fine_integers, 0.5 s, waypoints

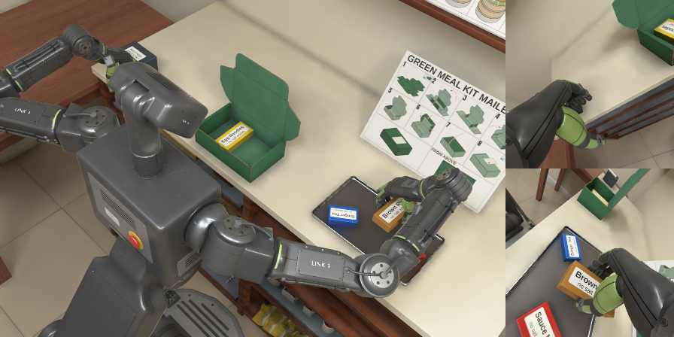R 515 -351 937, 0 0 -100, 1 100 0, 49, tips 16 13 125, 21 77 126, 4 77 126, -13 77 121, -27 72 109. L 279 476 1001, 0 -1 -100, -100 -5 0, 70, tips 15 -4 125, 21 -89 125, 4 -89 125, -13 -89 122, -27 -88 110. Base. Camera -383 -637 2084, 49 43 -76, 70 -72 5
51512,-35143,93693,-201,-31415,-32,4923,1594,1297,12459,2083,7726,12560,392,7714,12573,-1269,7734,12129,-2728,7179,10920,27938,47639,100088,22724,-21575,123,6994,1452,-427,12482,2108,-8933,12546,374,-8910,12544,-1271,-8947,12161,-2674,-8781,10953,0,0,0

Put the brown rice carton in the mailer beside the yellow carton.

51546,-35111,96156,-197,-31407,-36,3423,1488,3997,11860,2009,6166,12329,451,6681,12343,-1247,7549,12083,-2721,7160,10919,27922,47659,100082,22726,-21579,128,7000,1456,-417,12481,2105,-8952,12545,379,-8892,12546,-1267,-8965,12161,-2770,-9136,10817,1,3,-1
